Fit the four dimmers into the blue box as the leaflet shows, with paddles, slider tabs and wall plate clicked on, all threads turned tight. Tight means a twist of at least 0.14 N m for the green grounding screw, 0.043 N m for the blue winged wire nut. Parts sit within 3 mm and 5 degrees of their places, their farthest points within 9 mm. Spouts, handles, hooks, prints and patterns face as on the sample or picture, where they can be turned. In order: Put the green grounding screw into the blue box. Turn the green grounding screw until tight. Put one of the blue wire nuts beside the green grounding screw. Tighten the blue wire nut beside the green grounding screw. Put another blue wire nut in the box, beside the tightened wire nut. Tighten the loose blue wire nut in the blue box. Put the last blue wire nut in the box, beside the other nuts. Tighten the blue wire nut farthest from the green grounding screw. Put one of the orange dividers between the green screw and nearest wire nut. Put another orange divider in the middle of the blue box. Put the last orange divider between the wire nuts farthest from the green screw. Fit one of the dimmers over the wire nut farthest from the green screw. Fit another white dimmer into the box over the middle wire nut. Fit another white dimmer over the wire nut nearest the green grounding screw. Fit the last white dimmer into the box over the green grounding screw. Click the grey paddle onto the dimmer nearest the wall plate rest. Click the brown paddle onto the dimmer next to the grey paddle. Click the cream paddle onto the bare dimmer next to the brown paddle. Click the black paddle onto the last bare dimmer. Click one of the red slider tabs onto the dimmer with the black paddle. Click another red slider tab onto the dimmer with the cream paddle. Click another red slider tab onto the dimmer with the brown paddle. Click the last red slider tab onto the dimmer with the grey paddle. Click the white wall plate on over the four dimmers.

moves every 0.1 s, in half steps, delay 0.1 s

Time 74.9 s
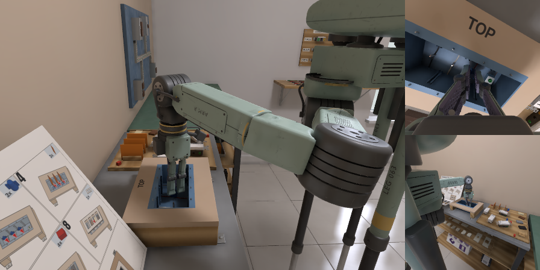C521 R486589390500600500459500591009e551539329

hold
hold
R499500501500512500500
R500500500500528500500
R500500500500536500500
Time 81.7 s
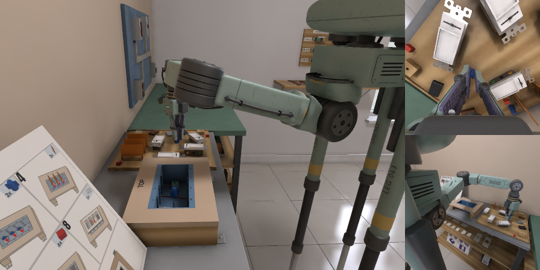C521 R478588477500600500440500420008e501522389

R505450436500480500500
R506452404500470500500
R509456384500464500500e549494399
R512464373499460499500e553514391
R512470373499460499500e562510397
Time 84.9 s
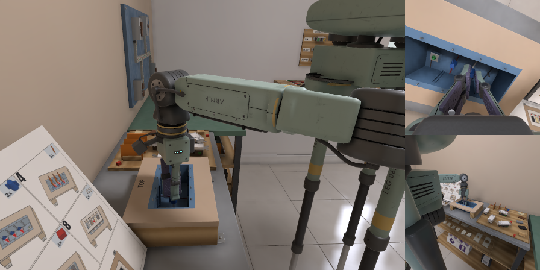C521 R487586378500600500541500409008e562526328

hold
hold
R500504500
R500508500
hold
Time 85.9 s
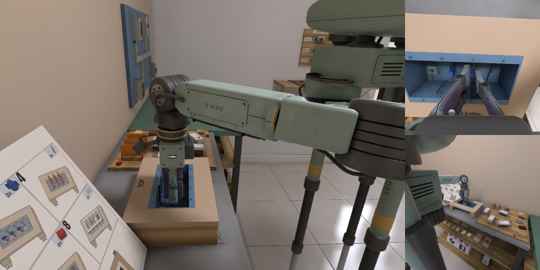C521 R486588378500600500487500401008e561530327

R499502501500628500500
R499502501500628500500e492534497
R499502501500628500500
R499502501500628500500
R500502503500630500500
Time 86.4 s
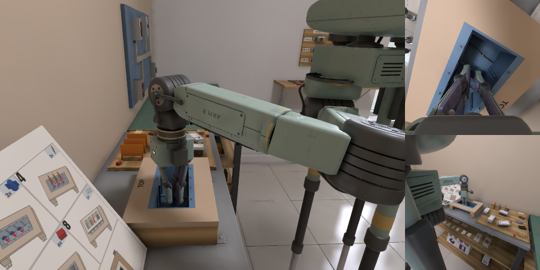C521 R486588378500600500405500468008e559538326

R500502503500630500500
R500502503500628500500
R501502501500628500500e503492500
R501502501500628500500
R501502501500618500500
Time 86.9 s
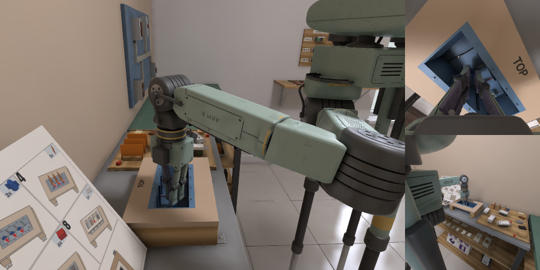C521 R486588379500600500430500572008e559539326

R501502501500578500500
R501502501500532500500
hold
hold
R500494500500448500510
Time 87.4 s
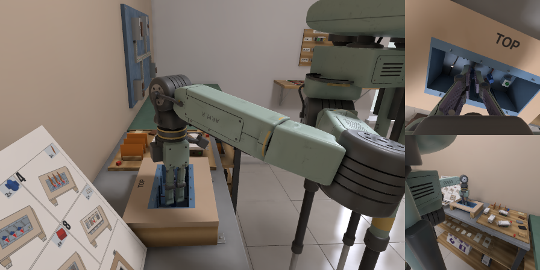C521 R486588379500600500460500592008e559541326

R500488500500398500500
R501488499500372500500
R501494499500372500500
R500500500500372500500
R499500501500372500500
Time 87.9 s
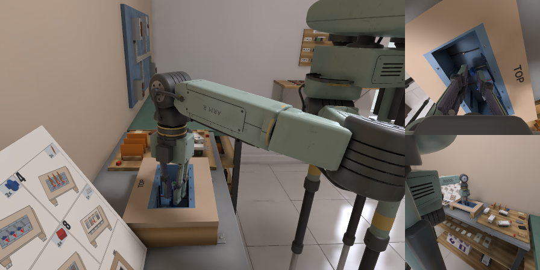C521 R487587379500600500401500515018e560534327

R500500500500374500500
R500500500501372501500
R500500500501370501500
R500500500500372500500
R499498499500372500500
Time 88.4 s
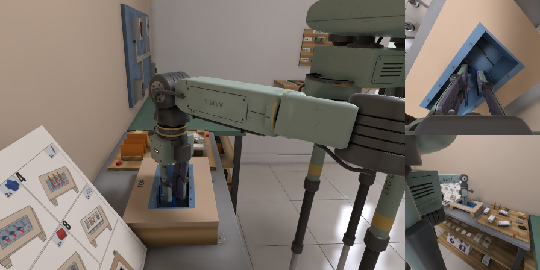C521 R486587379500600500443500418018e561526328

R500500500500372500500
R501506499500372500500
R501512499500388500495
R499510499500470500500
R499504499500564500491
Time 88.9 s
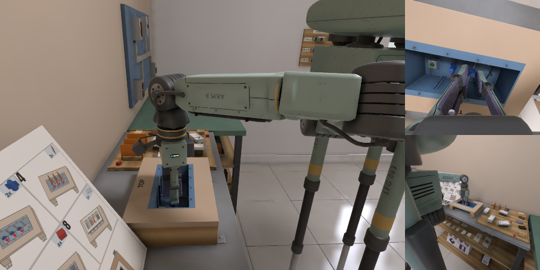C521 R486588378500600500531500405016e562518330

R500500500500616500500
R500500500500628500500
R500500500500630500500
R500500500500628500500
R500500500500626500500
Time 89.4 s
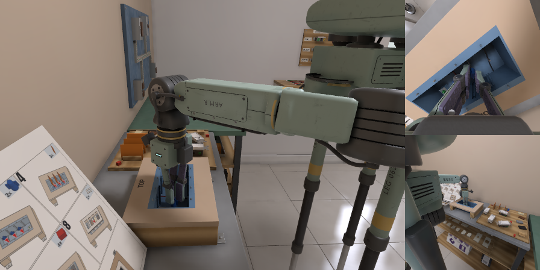C521 R486588378500600500436500423010e561526328

R500500500500628500500
R500500500501628499500
R500500500500628500500
R500500500500630500500
R500500500500626500500
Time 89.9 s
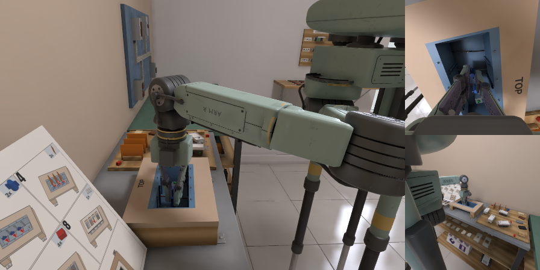C521 R486588379500600500403500525010e560534327

R500500500499626499500
R500500503500620500500
R499500501500578500500
hold
R500500500500506500500
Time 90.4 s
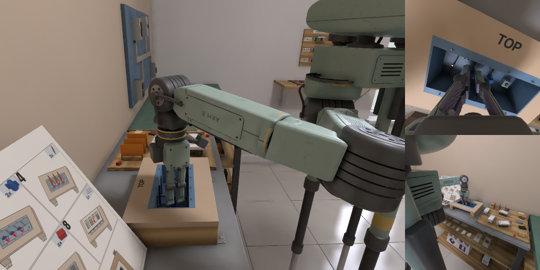C521 R486588379500600500459500591010e559539326

hold
R501502501500500500497
R501500501500492500509
R500494500500450500500
R501488499500404500500
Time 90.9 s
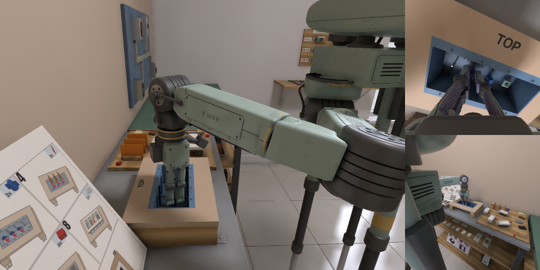C521 R486588379500600500448500585015e559538326

R501490499500378500500
R500496500500372500500e503478503
R500500500500370500500
R499500501500372500500
R500500500500372500500
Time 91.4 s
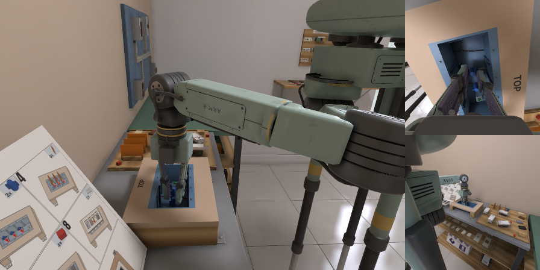C521 R487587379500600500400500493018e560531327

R499500499500372500500
R500500500500374500500
R500498500499372501500
R500500500499372501500
R500500500501370501500
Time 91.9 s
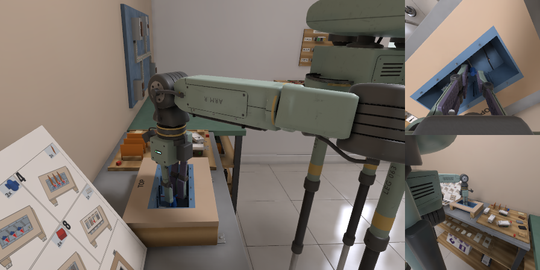C521 R486587379500600499462499407018e562522329

R500506500501370501500
R501512499500390500495e501502499
R500510497500470500500e497536489
R499506499500564500490e494550486
R499500499500616500500
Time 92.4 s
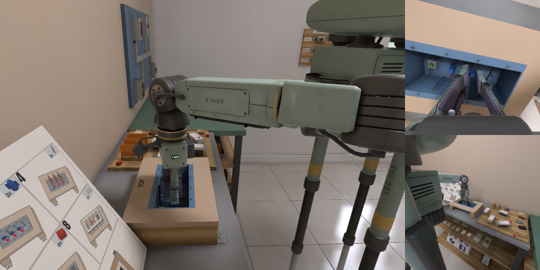C521 R486589378500600500509500400010e562524328

R499500501500626500500
R499500501500628500500
R499500501500630500500
R499500501500628500500
R499500501500626500500
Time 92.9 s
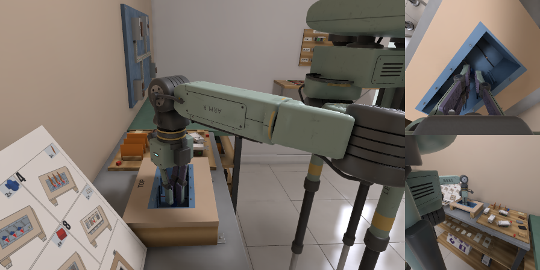C521 R486589378500600500421500439009e561531327

R499500501500630500500
R500500503500628500500
R500500503500628500500
R500500503500628500500
R501500501500626500500
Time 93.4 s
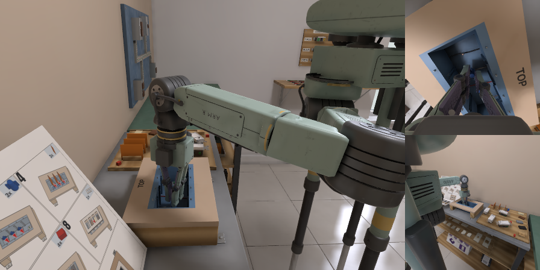C521 R486589379500600500411500546009e559537326

R501500501501618499500
R501500501501578499500
R501500501500532500500
hold
R500500500500500500500
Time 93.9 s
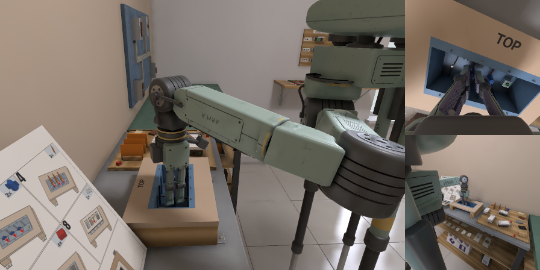C521 R486589379500600500460500591009e559541326

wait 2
R500494500500450500509
R500488500500400500500
R501488499500372500500e504476501
R501494499500370500500e504480501
R500500500500374500500
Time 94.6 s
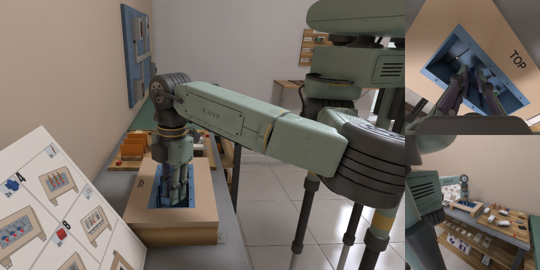C521 R487587379500600500412500547018e559537326

R499500501500372500500
R500500500501372501500
R500500500501370501500
R500500500500370500500
R500500500500374500500
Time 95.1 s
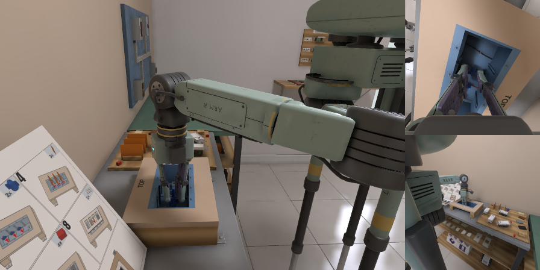C521 R486587379500600500420500440018e561529327

R500500500500374500500
R501500499500374500500
R499506499500370500500
R499512499500388500495
R501510499500472500500
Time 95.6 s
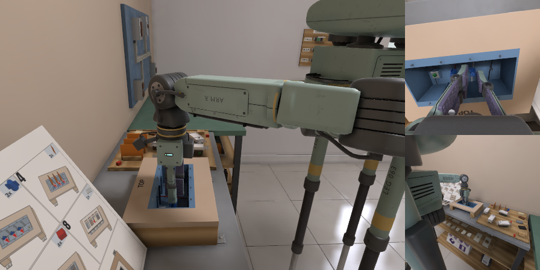C521 R486587379500600500507500400018e562522329

R501504499500564500491
R500500500500618500500
R497500500500628500500
R499500501500630500500
R499500501500626500500e494540491
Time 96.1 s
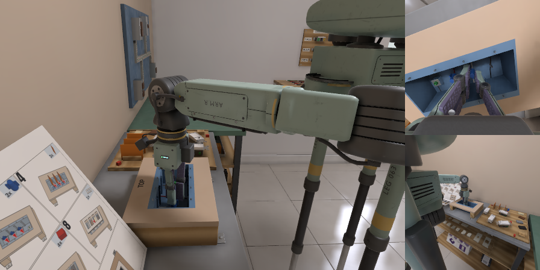C521 R486589378500600500455500411009e561527328

R499500501500626500500
R499500501501630499500
R499500501501630499500
R500500503500626500500
R500500503501628501500
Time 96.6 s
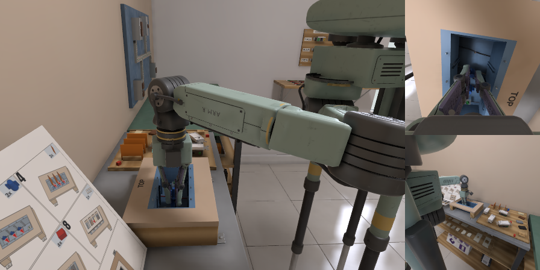C521 R486589378500600500400500502009e560535327

R500500503500628500500
R501500501500626500500
R501500501500620500500
R501500501501576499500
R501500501501530499500
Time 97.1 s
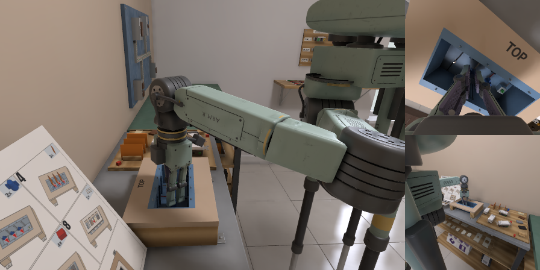C521 R486589379500600500454500589009e559540326

hold
R501500501500500500500
R501500501500492500509
R500494500500450500500
R500488500500402500500
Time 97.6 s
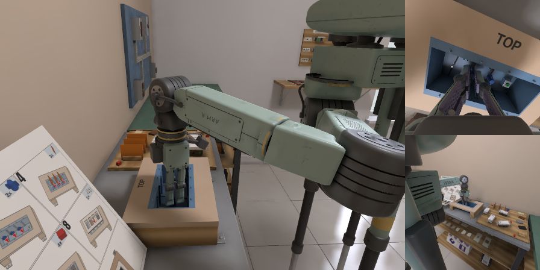C521 R486589379500600500458500591009e559540326

R501490499500376500500
R501496499500372500500
R500500500500372500500
R500500500500372500500e504480501
R500498500501372501500
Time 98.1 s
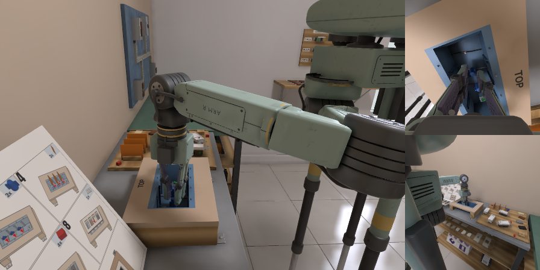C521 R486587379500600499400500504018e560533327

R500500500501374501500
R500500500500374500500
R500500500500372500500
R499500499500372500500
R500502497500370500500
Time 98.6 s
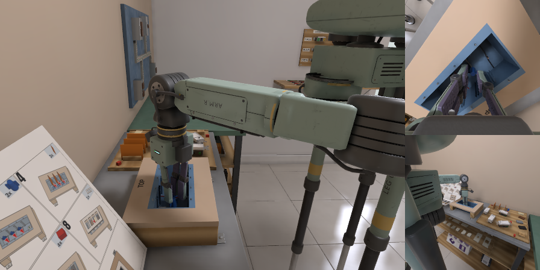C521 R486587379500600500443500418018e561527328

R500506500500374500500
R500510500500390500495
R500510500500472500500
R500504497500564500490
R500502500500616500500
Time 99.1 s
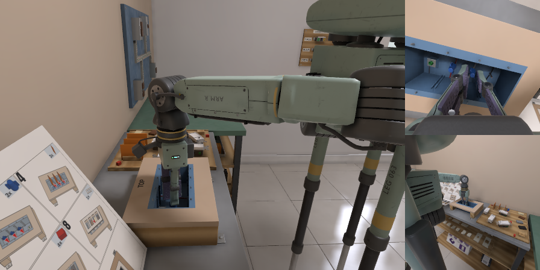C521 R486589378500600500519500402012e562522329

R500500500500626500500
R499500501500626500500
R499500501500628500500
R499500501500628500500
R499500501501628499500
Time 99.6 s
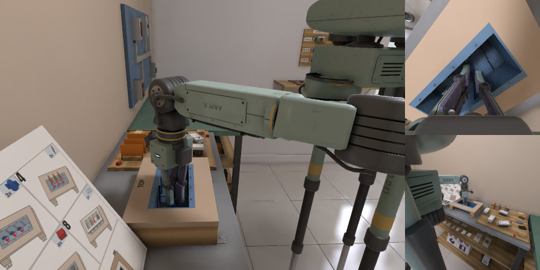C521 R486589378500600499421500439009e561530327

R499500501501628499500
R499500501500628500500
R500500503500630500500
R501500501500628500500
R501500501500626500500e497530497
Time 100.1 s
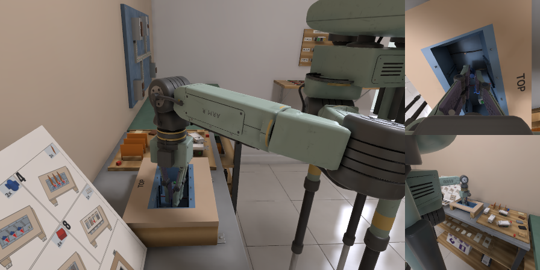C521 R486589379500600499411500546009e559536326

R501500501500618500500
R501500501501578499500
R500500500501532499500
R500500500500506500500
hold
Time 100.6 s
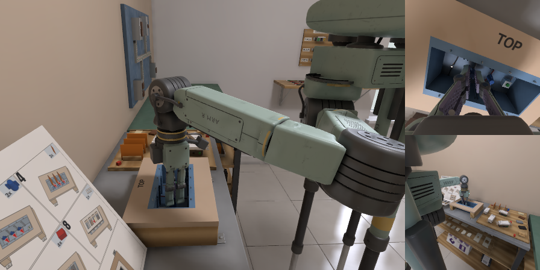C521 R486589379500600500459500591009e559540326

R500498500500492500509
R500494500500450500500
R500488500500404500500
R501490499500378500500
R500496500500374500500
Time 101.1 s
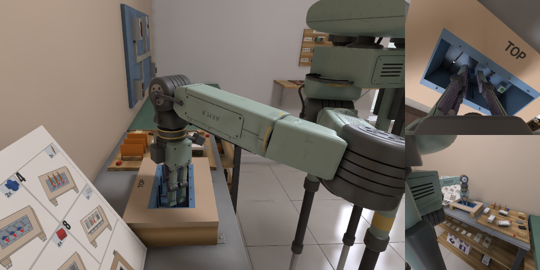C521 R486588379500600500424500565018e559536327

R500500500500372500500
R500500500501372501500
R500500500501374501500
R500500500500374500500
R500500500500374500500e504474504
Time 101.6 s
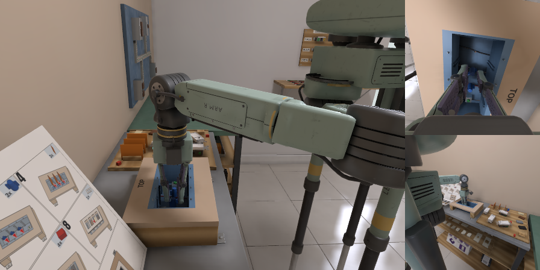C521 R486588379500600500408500460018e561529328

R500498500500374500500
R501500499500370500500
R499500499500372500500
R500506500500372500500
R500512500500380500490
